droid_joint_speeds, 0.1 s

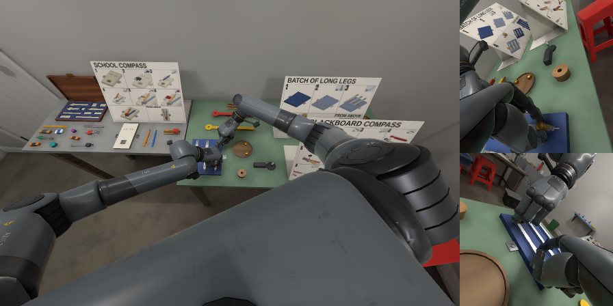R joints 28 41 -37 76 96 -72 -85, 516 -181 20, -2 15 -99, -13 98 15, 0, tips 35 77 94, 30 110 120, 6 40 65, -13 38 59. L joints 48 35 -87 103 48 -35 3, 412 -81 31, 1 0 -100, -13 99 0, 0, tips 17 -34 123, 24 -58 125, 6 -44 68, -13 -40 60. Torso joints 739. Base. Head -24 61. Camera 109 -26 696, 44 -19 -88, -40 -92 0

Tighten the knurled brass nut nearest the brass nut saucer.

[0.01, -0.01, 0.00, -0.01, 0.00, 0.00, 0.00, 1.00, 0.000, 0.000, 0.000, 0.000, 0.000, 0.000, 0.000, 0.000, 0.000, 0.000, 0.000, 0.000, 0.60, -0.16, -0.28, -0.26, 1.58, 0.11, -1.52, 0.99, 0.014, -0.029, -0.020, 0.000, 0.031, -0.020, 0.000, 0.000, -0.009, 0.000, 0.000, 0.000, 0.000, 0.000, 0.000, 0.00, 0.00, 0.00]
